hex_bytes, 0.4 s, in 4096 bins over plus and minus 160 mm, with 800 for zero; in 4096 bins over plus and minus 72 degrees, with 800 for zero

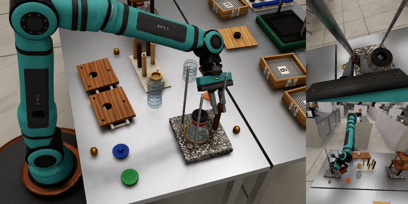R 224 870 740, 19 71 -68, -96 0 -27, 18. Base. Camera 1008, 0 75 67, 100 0 0

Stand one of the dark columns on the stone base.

7EC801814800800800EBD800800800
